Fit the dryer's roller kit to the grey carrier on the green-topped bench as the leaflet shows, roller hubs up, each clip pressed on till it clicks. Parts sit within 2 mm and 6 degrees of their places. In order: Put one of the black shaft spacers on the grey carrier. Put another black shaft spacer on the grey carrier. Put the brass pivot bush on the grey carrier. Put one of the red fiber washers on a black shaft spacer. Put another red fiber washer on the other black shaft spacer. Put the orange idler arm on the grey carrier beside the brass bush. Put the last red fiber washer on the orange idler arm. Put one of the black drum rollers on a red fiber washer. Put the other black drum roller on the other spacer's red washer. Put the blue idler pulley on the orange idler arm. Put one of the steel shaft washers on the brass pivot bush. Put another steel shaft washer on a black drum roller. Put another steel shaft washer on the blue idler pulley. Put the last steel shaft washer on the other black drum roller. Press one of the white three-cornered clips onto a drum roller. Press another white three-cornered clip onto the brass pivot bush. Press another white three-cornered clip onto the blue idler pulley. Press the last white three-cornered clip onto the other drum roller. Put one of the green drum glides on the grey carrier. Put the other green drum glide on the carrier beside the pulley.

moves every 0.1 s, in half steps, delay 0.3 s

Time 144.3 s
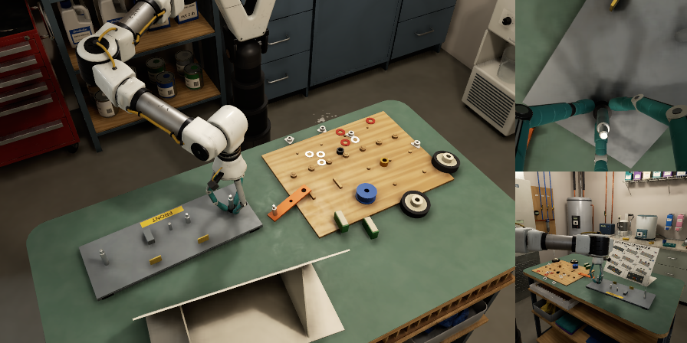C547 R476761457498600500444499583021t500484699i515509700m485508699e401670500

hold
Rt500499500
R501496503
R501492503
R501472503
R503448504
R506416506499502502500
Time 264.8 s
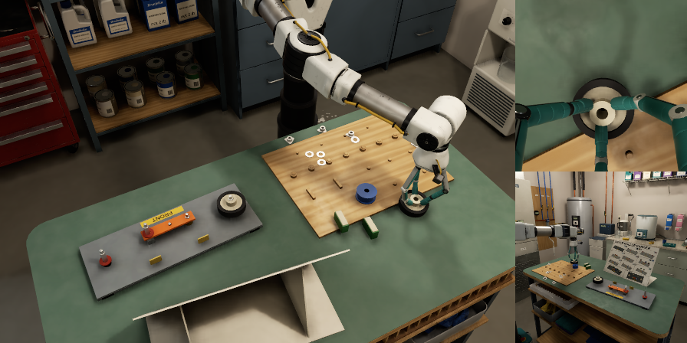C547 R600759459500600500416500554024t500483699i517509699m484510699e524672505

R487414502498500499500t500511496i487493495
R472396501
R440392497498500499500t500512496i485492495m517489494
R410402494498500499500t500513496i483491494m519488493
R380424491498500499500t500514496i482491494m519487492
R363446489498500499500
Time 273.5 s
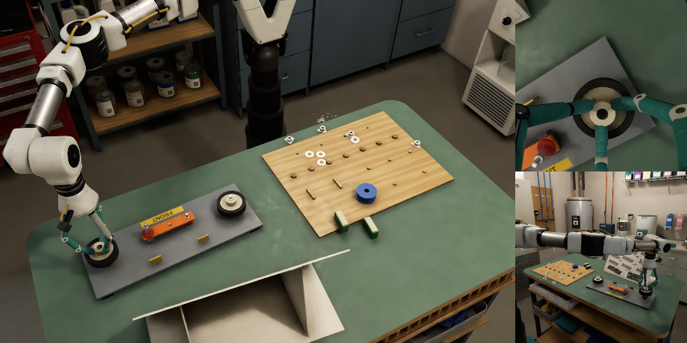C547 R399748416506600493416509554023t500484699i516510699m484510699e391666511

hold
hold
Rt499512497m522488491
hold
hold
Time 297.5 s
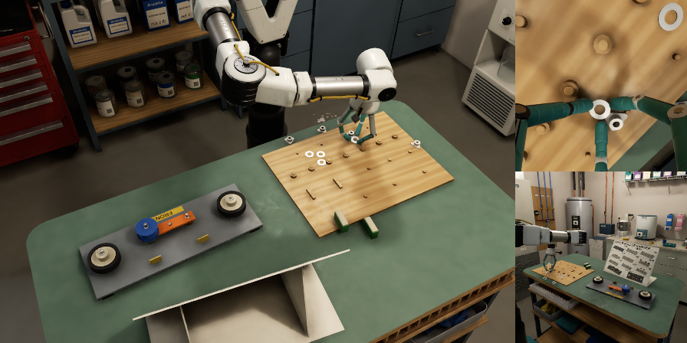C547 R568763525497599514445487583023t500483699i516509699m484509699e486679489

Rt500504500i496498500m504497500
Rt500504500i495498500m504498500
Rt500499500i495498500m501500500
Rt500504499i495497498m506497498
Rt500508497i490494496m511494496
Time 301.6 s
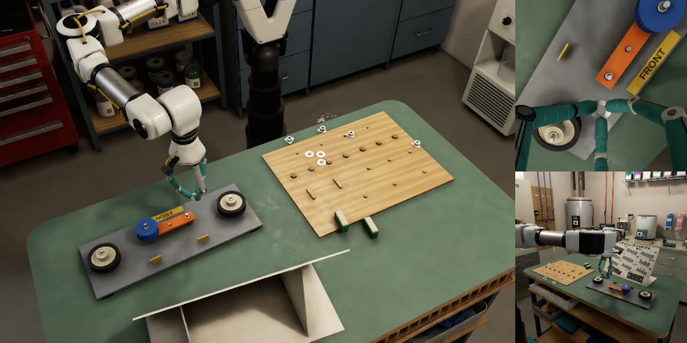C547 R451743452500600501445499584012t500488699i511506700m489507700e388663514

R499498502
hold
hold
R498508499
R498518495
R497528494
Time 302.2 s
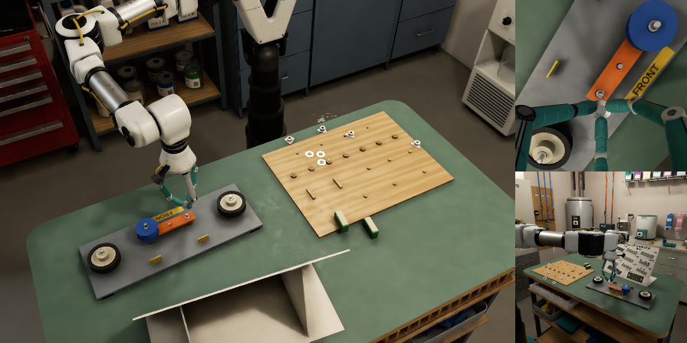C547 R447746449499600501445499584012t500488699i511506700m489507700e387664514

R497530494
R497528496
R500524500
R501520503
R502518501
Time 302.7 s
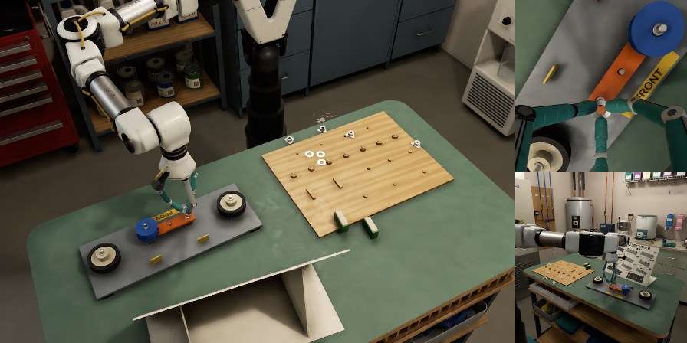C547 R446751448499600501445499584012t500488699i511506700m489507700e388665513

R502516501
R501514503
hold
hold
R503500504
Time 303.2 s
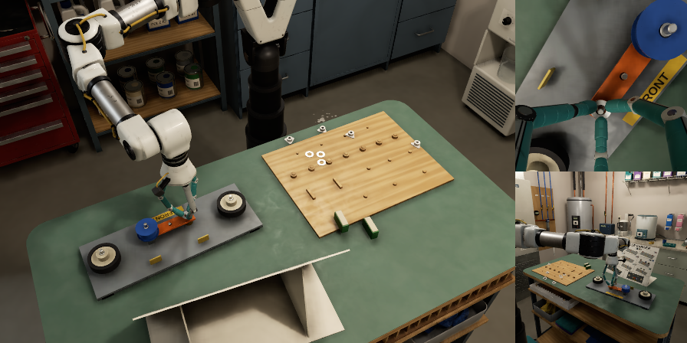C547 R446755447499600501445499584012t500488699i511506700m489507700e389666513

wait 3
Rm513492495
Rt500506497i491495496m509495496
Rt500499499i499500498m501499498
Rt500494500i504503499m496502499
Rt500494501i505503500m495503500
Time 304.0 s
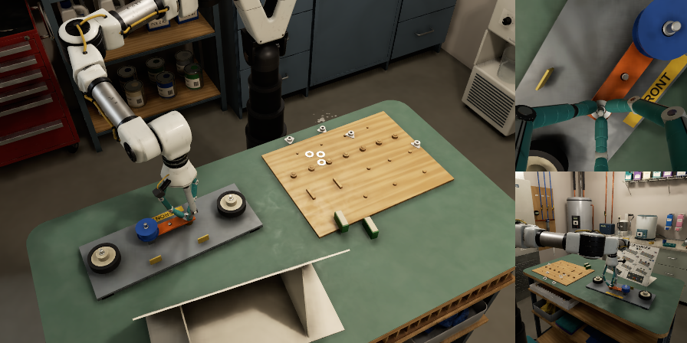C547 R446756447499600500445499584012t500488699i511506700m489507700e389666513

Rt500495501i505503501m495503501
hold
R501496503
R501492503
R501474503
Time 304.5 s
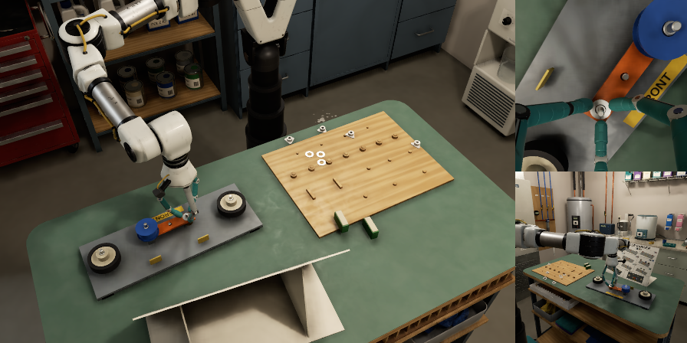C547 R447756447499600500445499584024t500481700i516509699m484509699e389666513

R506452506
R523432520
R547424538
R573432557
R594448574
R607466583e523488476
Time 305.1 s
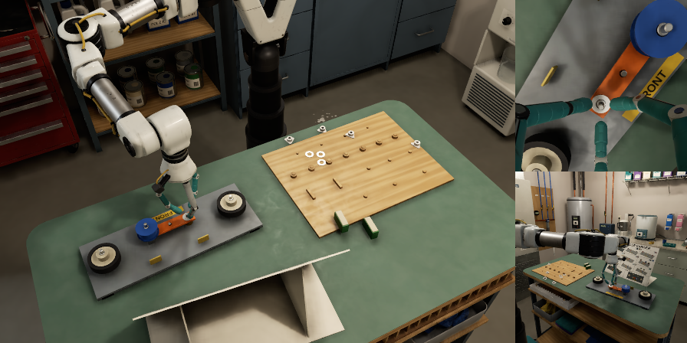C547 R448749449500600500445500584024t500481700i516509699m484509699e388664513

R614478587500498500500
R616488591
R616492591
R616496591
R616498591
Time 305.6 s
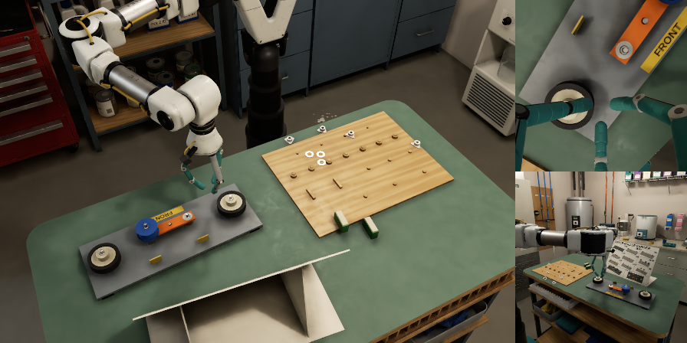C547 R467741463499600500445500584024t500481700i516509699m484509699e393662509

R617498591
R616498591501500498500
R616498591e581500449
R617498591e590498450
R617498591
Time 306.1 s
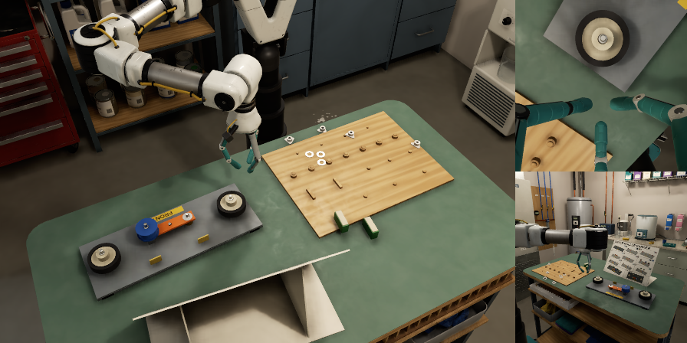C547 R488741478499600500445500583024t500481700i516509699m484509699e403663501

R616502591
R616510591
R613518589
R602530580
R586542567e595524482
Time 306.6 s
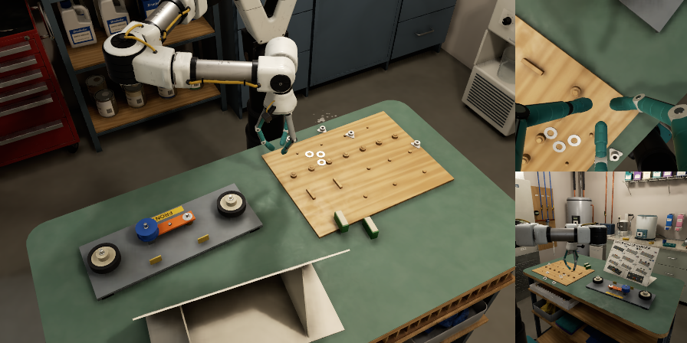C547 R513741497500600500445500583024t500481700i516509699m484509699e429663488

R560550548e569524491
R538550530
R518536517
hold
hold
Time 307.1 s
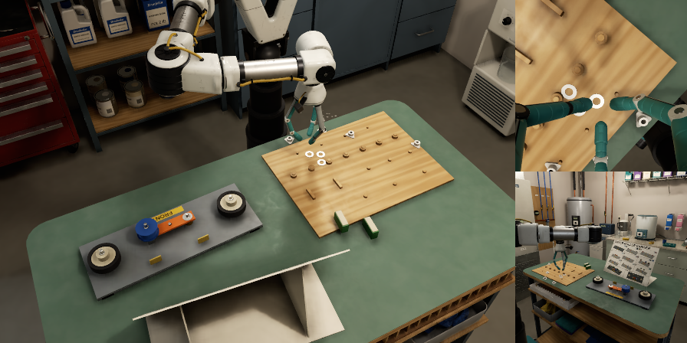C547 R531748510499600500445500583024t500481700i516509699m484509699e448668484

hold
hold
R499510502
R498524503
R496536503
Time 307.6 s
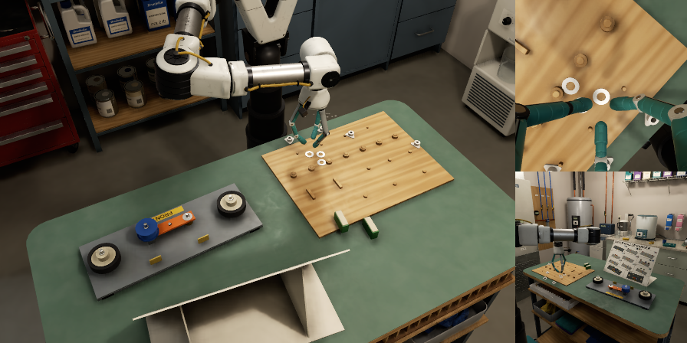C547 R533752511500600500445500583024t500481700i516509699m484509699e449669484

R496542503
R499544502
R499544502
R501534503
R501524503
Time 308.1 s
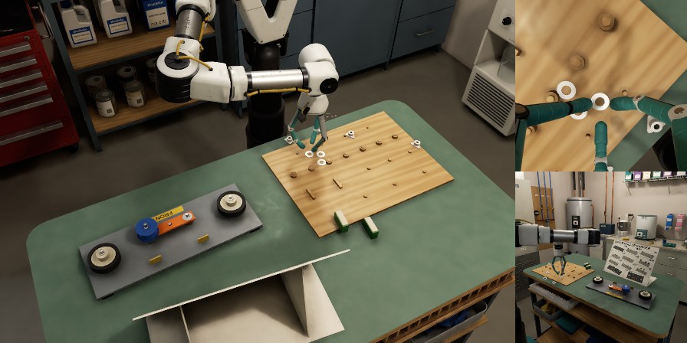C547 R532758511500600500445500583024t500481700i516509699m484509699e449672484

hold
hold
hold
Rt500503500i498499500m502499500
Rt500505500i496498500m504498500
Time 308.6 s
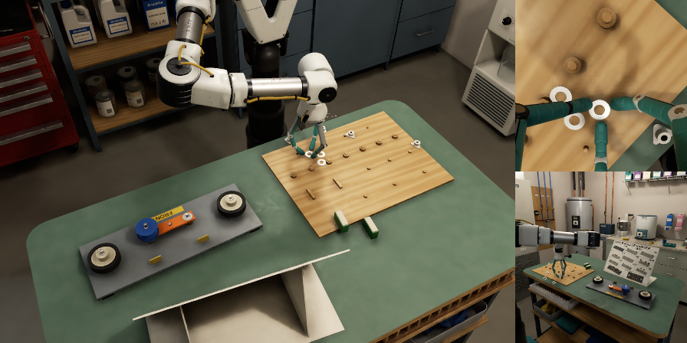C547 R532763511500600500445500583024t500481699i516509699m484509699e449675484

hold
Rt500505500i496498500m504498500
Rt500505500i496498500m504498500
Rt500505500i496498500m504498500
Rt500505500i496498500m504497500
Rt500502499i498499499m502498499
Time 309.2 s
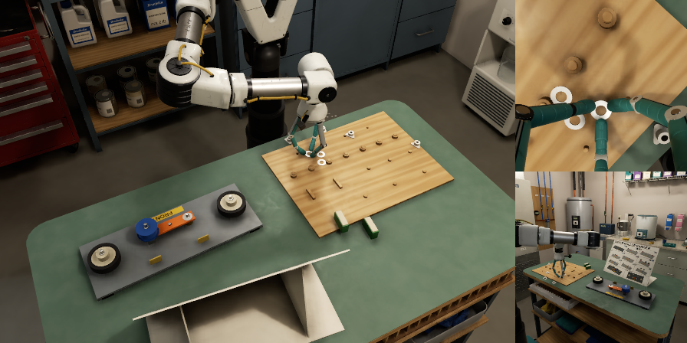C547 R532763511500600500445500583015t500487700i512507699m488507699e449675484

Rt500506497i493496497m507495497
Rt500510496i488493495m513492495
Rm513492495
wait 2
R501478503
R499452502
R490418494
R476398486
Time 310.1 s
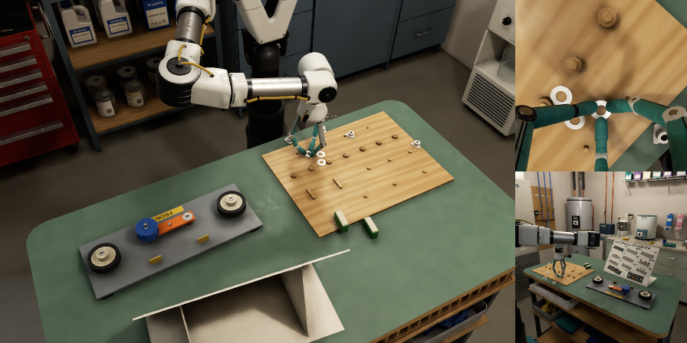C547 R532763511500600500445500583012t500489699i511507699m489507699e449675484

R448396466e423442507
R424408448
R400430430
R386452422
R379472418
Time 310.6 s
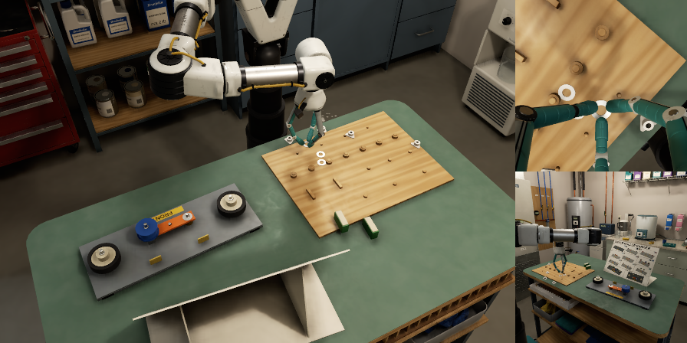C547 R529750509500600500445500583012t500489699i511507699m489507700e444668484

R376486414
R376494414e373494562
R374496413e386494564
R374496413e397494566
R374498413e405496566
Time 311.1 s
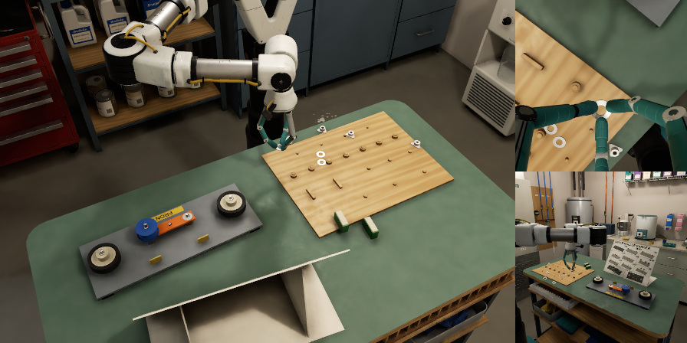C547 R504740492501600500445500583012t500489699i511507699m489507700e413663494

R374496413
R376498414
R374498413497500501500
R374498413
R374496413
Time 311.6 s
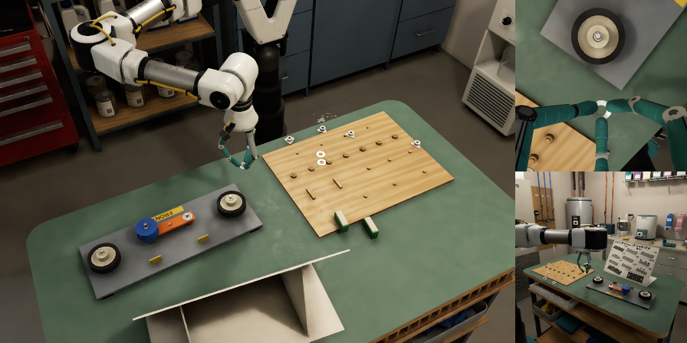C547 R482740476500600500445500583012t500489699i511507699m489507700e398662505

R374496413
R374498413
R374498413
R376498414
R374496413
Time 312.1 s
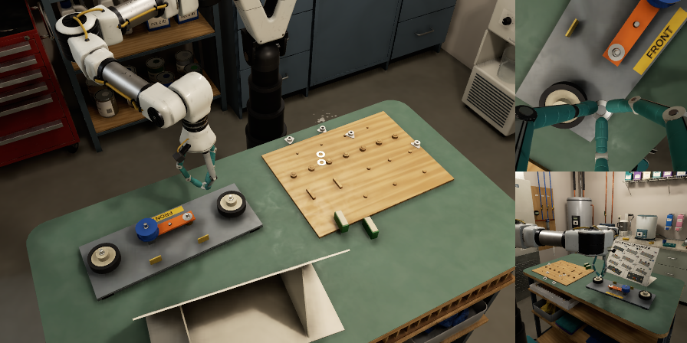C547 R454740456501600500445500583012t500489699i511507699m489507700e386663516

R374496413
R374496413e510498487
R376496414e518498480
R378496415e527494469
R386496422e534500464
